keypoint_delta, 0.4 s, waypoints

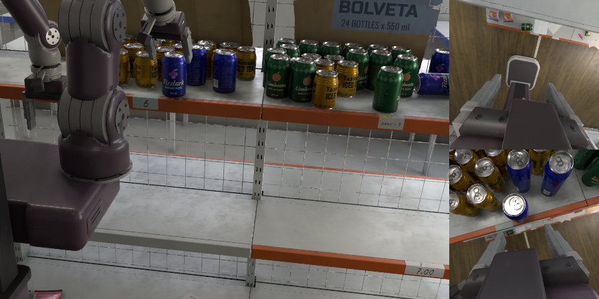R -121 339 1295, 12 86 50, 98 -1 -22, 84. L -399 499 1189, 0 100 0, 99 0 -12, 94. Camera 1472, 2 42 91, 100 -4 0

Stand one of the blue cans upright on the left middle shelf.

R498485518502490515502489517 L500500500
